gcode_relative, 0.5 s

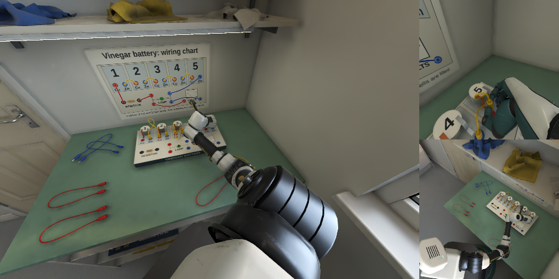R 501 -581 924, 54 -19 -82, -34 -94 0, 1, tips 18 34 106, 19 57 108, 6 45 63, -10 42 56, -22 42 51. Base. Head -50 45. Camera 53 -68 1483, 44 -54 -72, -77 -64 1

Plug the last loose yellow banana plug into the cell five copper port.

G91 G1 X-0.2 Y1.0 Z-4.8 A0.0 B0.0 C0.0 S0.5
